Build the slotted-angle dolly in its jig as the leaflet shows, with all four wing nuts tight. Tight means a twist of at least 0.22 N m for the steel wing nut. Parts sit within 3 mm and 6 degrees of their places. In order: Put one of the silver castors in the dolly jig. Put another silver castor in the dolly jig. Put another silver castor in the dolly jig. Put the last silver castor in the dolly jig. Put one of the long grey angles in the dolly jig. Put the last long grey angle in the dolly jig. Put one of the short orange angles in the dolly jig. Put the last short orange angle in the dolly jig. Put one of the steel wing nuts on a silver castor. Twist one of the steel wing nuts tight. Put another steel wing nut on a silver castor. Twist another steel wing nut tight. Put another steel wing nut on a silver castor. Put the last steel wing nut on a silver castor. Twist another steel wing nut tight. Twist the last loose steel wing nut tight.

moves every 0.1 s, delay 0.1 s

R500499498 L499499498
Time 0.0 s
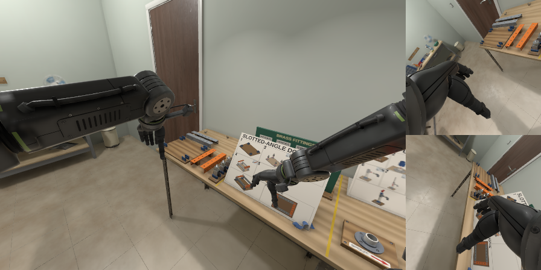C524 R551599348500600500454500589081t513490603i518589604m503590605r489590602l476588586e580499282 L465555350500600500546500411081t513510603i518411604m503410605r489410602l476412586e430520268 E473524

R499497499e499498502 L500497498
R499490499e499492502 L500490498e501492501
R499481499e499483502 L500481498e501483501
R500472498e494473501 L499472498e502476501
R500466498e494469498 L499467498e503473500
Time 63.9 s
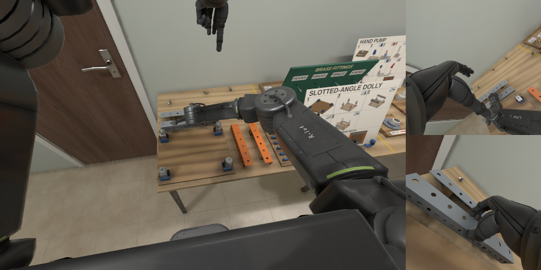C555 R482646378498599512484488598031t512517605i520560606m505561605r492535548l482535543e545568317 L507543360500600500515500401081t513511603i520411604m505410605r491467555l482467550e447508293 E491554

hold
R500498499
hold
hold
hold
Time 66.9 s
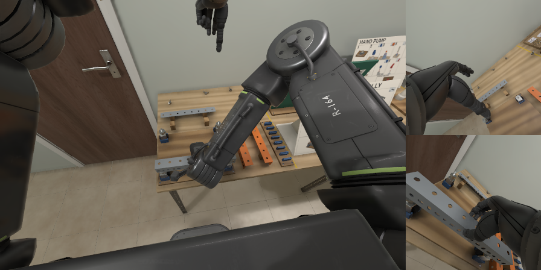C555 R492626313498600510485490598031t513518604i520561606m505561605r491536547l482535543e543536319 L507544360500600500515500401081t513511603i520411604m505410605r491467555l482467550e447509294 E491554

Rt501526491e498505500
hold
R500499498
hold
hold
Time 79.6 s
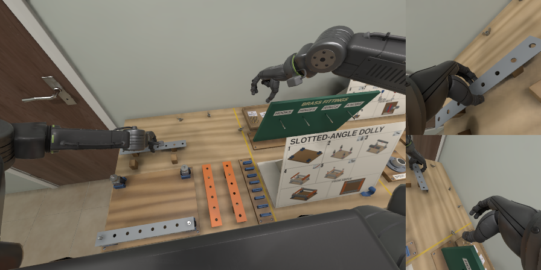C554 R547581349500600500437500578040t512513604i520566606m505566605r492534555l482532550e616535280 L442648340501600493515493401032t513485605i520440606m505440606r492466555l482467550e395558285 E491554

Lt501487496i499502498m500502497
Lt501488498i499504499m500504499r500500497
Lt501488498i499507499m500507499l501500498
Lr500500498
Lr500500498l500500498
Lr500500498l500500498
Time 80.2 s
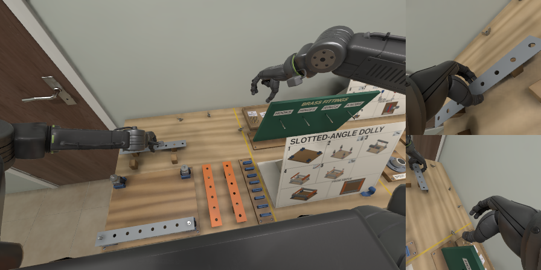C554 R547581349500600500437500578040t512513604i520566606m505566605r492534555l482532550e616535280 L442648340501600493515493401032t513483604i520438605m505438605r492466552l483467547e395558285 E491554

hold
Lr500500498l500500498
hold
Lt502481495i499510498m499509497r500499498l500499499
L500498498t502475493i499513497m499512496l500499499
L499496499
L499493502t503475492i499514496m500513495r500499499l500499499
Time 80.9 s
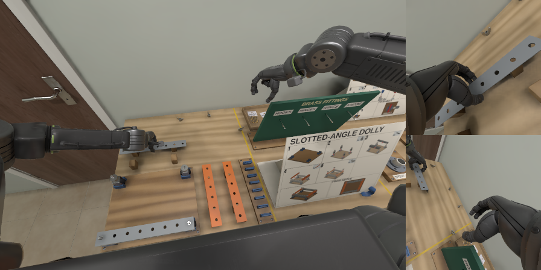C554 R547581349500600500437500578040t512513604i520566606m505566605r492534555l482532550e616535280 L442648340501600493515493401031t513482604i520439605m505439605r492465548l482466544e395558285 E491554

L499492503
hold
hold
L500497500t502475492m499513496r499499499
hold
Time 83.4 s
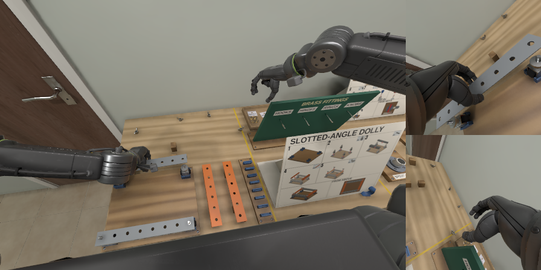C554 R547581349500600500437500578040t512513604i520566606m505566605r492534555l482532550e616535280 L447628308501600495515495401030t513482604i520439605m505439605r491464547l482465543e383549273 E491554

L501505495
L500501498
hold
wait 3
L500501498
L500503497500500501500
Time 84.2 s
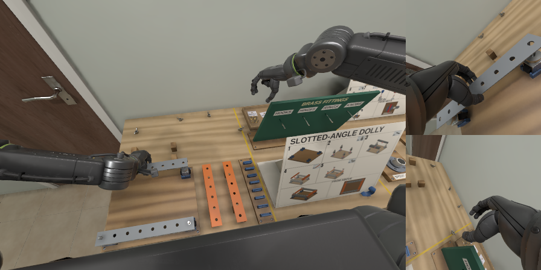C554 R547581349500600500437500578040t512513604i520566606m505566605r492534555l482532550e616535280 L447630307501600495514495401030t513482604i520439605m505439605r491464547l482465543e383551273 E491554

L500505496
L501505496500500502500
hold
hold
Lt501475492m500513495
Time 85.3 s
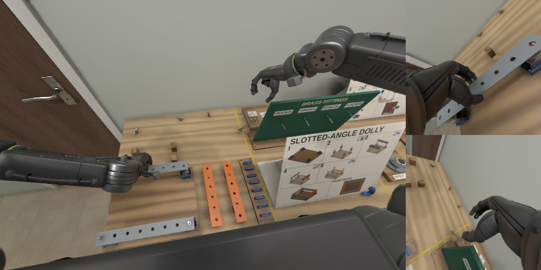C554 R547581349500600500437500578040t512513604i520566606m505566605r492534555l482532550e616535280 L448632306499600495514495401030t513482604i520439605m506439605r491464547l482465543e385552275 E491554

L500501499
L500502499
L500504499500500500500
L500505499
L500505499
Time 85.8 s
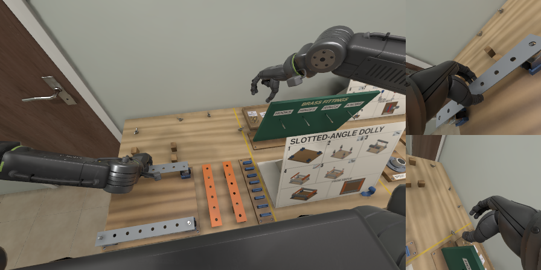C554 R547581349500600500437500578040t512513604i520566606m505566605r492534555l482532550e616535280 L448633306498600495514495401029t513481604i520440605m506440605r491464547l482465543e385553275 E491554

Li498514497m499514495
Lt501488496i498515496m499515494
hold
hold
hold
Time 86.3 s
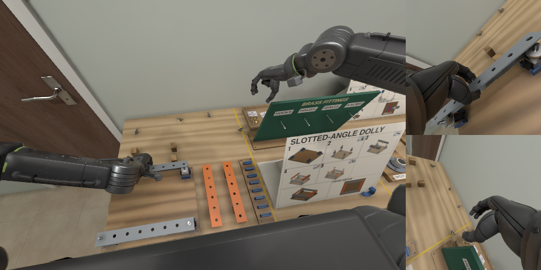C555 R547581349500600500437500578040t512513604i520566606m505566605r492534555l482532550e616535279 L448634306498600496514496401017t513471601i519441605m505441604r491464547l482465543e385554275 E491554

hold
L500501496t501494499i499508499m500508498
Lt500501500i500500501m500501500
Li500499500m500499500
Lt500501500i500499500m500499500
Lt500501500i500498499m500498500
Lt500502500m500498500
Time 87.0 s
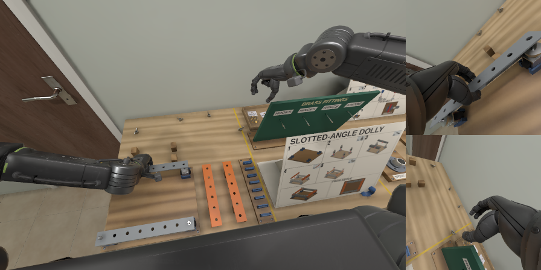C554 R547581349500600500437500578040t512513604i520566606m505566605r492534555l482532550e616535280 L448635306498600495514496401022t513473602i519439606m505438605r491464547l482465543e385554275 E491554

Lt500509501i500496499m500496499r500502502l500500501
Lt500512502i500496500m500496500r501502503l500502504
Lm500497500r500501505
Li501500500m500500501r500501503l500501502
L499499499i500501500r500500502l501500501
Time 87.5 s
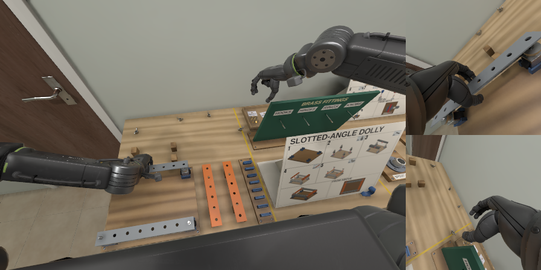C554 R547581349500600500437500578040t512513604i520566606m505566605r492534555l482532550e616535280 L448635306498600495514495401038t513484604i520434605m505433605r492466550l481467546e385554275 E491554

Lr500500502l501500501
L500499498m500501500r500500502
Ll500500501
Lr500500502l500500501
L500499498l500500501
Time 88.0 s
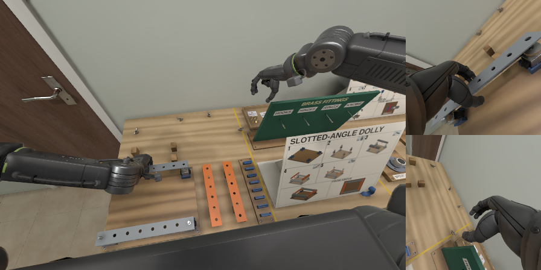C554 R547581349500600500437500578040t512513604i520566606m505566605r492534555l482532550e616535280 L448635306498600495514495401039t513486604i520435605m505435605r492466553l482467548e385554275 E491554

Lr500500502l500500501
L500499497l500500501
Ll500500501
hold
hold
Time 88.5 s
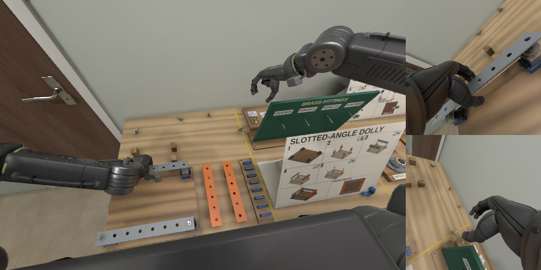C554 R547581349500600500437500578040t512513604i520566606m505566605r492534555l482532550e616535280 L448634305498600495514495401039t513486604i520434605m505434605r492466556l482467549e385554275 E491554

hold
Li501501500
hold
L499500499
Li500501500m500501499
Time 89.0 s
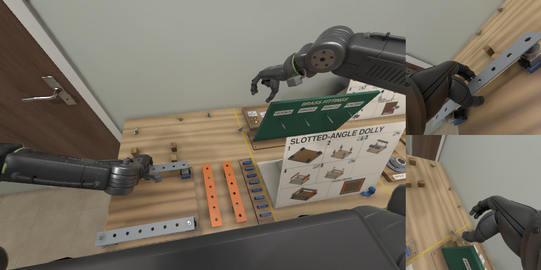C554 R547581349500600500437500578040t512513604i520566606m505566605r492534555l482532550e616535280 L448634305498600495514495401039t513486604i520434605m505434605r492466556l482467550e385554275 E491554

hold
hold
Lm500500501
hold
hold
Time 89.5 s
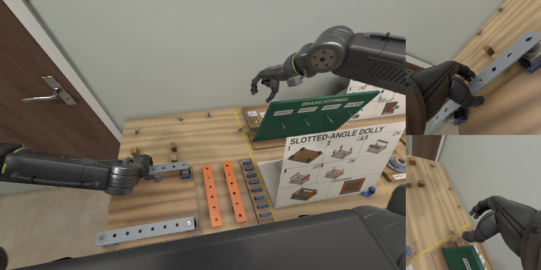C554 R547581349500600500437500578040t512513604i520566606m505566605r492534555l482532550e616535280 L448635305498600495514495401038t513486604i520435605m505435605r492466556l482467550e385554275 E491554

L500499500498500499500t500503500i500497500m500498500
L500498500495500499500
L499497502491499498500e501489502
L499497503488499497500
L499496504486499496500
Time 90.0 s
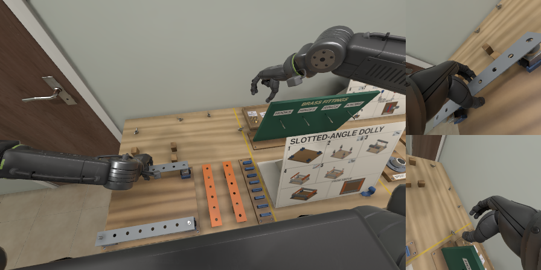C554 R547582349500600500437500578040t512513604i520566606m505566605r492534555l482532550e616535280 L448634305500599488515488402043t513488604i520432605m505433606r492466556l482467550e385553275 E491554

L499496503486500496500
L499496502488500497500
L499496502491500498500
hold
L500498500497500499500
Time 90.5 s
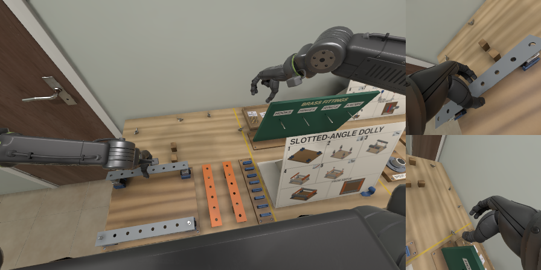C554 R547582349500600500437500578040t512513604i520566606m505566605r492534555l482532550e616535280 L448633306504596471514471405044t513489604i520432605m505433606r492466556l482467550e385548276 E491554

hold
hold
hold
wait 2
L500500498503500501500
L500500498504499501500t500497500i500503500m500503500
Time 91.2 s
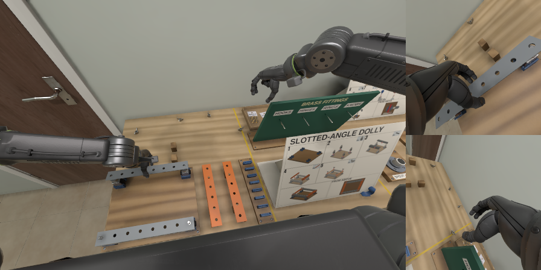C554 R547582349500600500437500578040t512513604i520566606m505566605r492534555l482532550e616535280 L448633306505595469514469406044t513489604i520432605m505433606r492466556l482467550e385548276 E491554

L500500498504499500500t500491500i500509500m500509500
Lt500488500i500512500m500512500
L499500498501500500500t500489500i499512500m500511500
Lt500498500i499500500m500501499
Lt501492499i499504499m500505498r500500499l501500499
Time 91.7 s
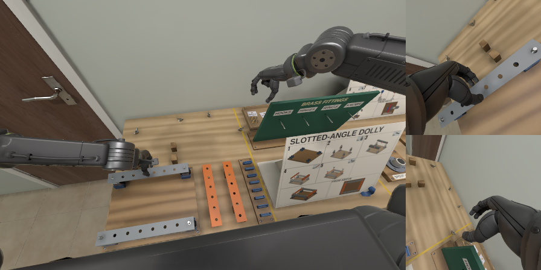C554 R547582349500600500437500578040t512513604i520566606m505566605r492534555l482532550e616535280 L448633306504596473515473405022t513479604i520444606m505444606r492466556l482467550e385549275 E491554

Lt501489497i499506498m500506497r500500497l501500498
Lt500499500i500503500m500502500r500501500l501500501
Li500499501r500500501l500500501
Lt500501501i500499501m500499501r500500501
Lt500501501i501501500m500501501
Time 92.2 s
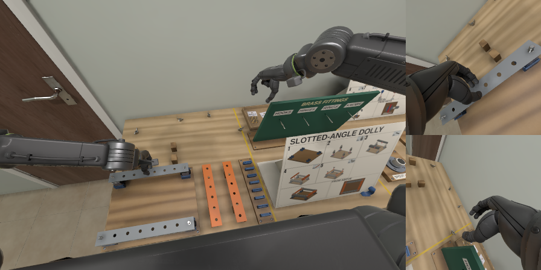C554 R547582349500600500437500578040t512513604i520566606m505566605r492534555l482532550e616535280 L448633306504596473515473405018t513476604i519445605m505445605r492467555l482467550e385549275 E491554

Lt500498500m500501500
Lt500494499i500505499m500503499r500500499l500500499
Lt500499500i500501500m500501500r500500501l500500501
hold
Lm500499501r500500501l500500501
Li500499500
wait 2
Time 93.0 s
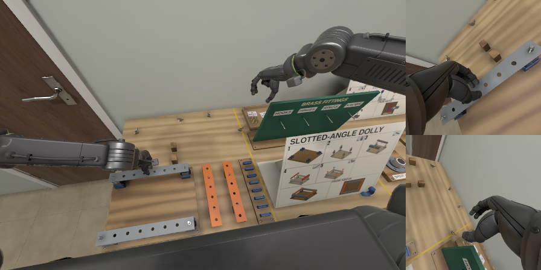C554 R547582349500600500437500578040t512513604i520566606m505566605r492534555l482532550e616535280 L448633306504596473515473405014t513474604i520447605m505447605r492466556l482467550e385549275 E491554

L503489499t500506500i500494500m500494500
L507479499500501500500t500511500i500489500m500489500
L513478498502507499500t500516500i500484500m500484500
L516485497503514498500t500514500i500487500m500487500
L522493497505520496500t500509500
L526497497505523496500
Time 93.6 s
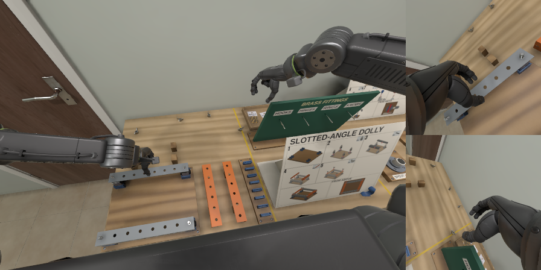C554 R547582349500600500437500578040t512513604i520566606m505566605r492534555l482532550e616535280 L451627306503597474508474404043t513488605i520433605m505432606r492466556l482467550e385546276 E491554

L529499496505523496500
L530499495505523496500
L531499494505523495500e511501512
L532499493506524495500
L531499492506523495500
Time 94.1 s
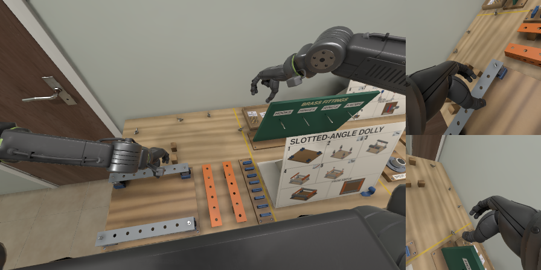C554 R547582349500600500437500578040t512513604i520566606m505566605r492534555l482532550e616535280 L463626305501598481474482405050t513492605i520430605m505429605r492466556l482467550e388547279 E491554

L531500491506523496500
L529500491505523496500
L527500490505523496500
L526499489505523495500
L526499487505523495500e512500510
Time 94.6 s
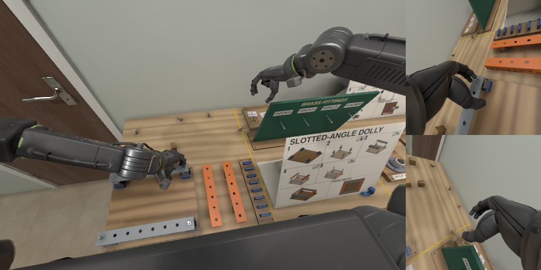C554 R547582349500600500437500578040t512513604i520566606m505566605r492534555l482532550e616535280 L476627302501599488443491418050t513492605i520430605m505429605r492466556l482467550e394548285 E491554

L527499486506523495500e514499512
L527499486506523496500e515499513
L527499486505523496500e517500513
L528500486505523496500e518500514
L527500486505523495500
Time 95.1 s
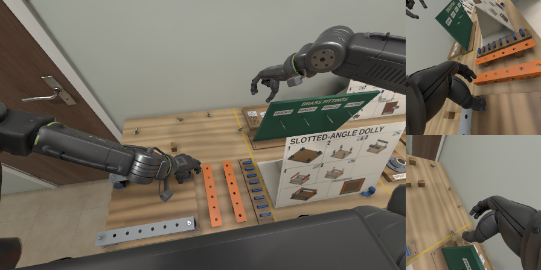C554 R547581349500600500437500578040t512513604i520566606m505566605r492534555l482532550e616535280 L488626297504600496418501442050t513492605i520430605m505429605r492466556l482467550e400548290 E491554

L526501487505523495500
L522502488505523495500
L520504489505522496500
L519511490504518497500
L520518491503513498500
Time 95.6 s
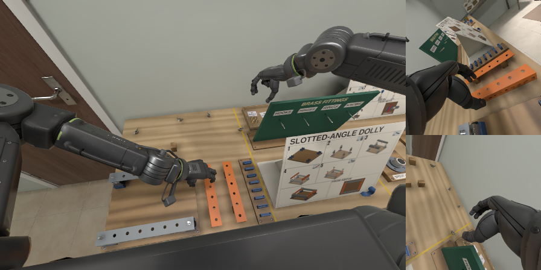C554 R547582349500600500437500578040t512513604i520566606m505566605r492534555l482532550e616535280 L499627292510600500404510473050t513492605i520430605m505429605r492466556l482467550e408548295 E491554

L517528494
L513533496501503499500
L508533498
L505529498
L502518499
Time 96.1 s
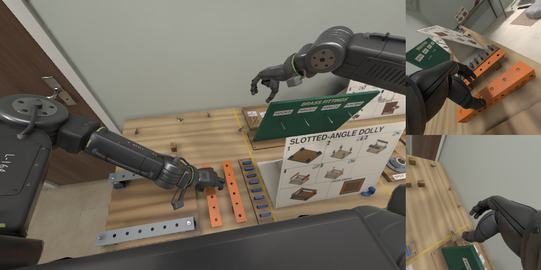C554 R547582349500600500437500578040t512513604i520566606m505566605r492534555l482532550e616535280 L506638290512599501402512485050t513492605i520430605m505429605r492466556l482467550e414559298 E491554

hold
hold
L499500499
hold
hold
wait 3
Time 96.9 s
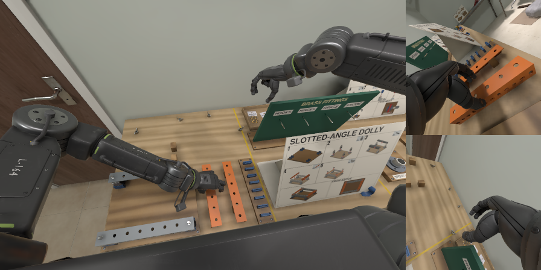C554 R547582349500600500437500578040t512513604i520566606m505566605r492534555l482532550e616535280 L506643290512599502402512485050t513492605i520430605m505429605r492466556l482467550e415563297 E491554

L499505499
L498510498
L498513498
L498511499t500497500i500503500m500503500
L499508499t500495500m500502500r500500499l501500499
L500505499t500497500m500502500l501500500
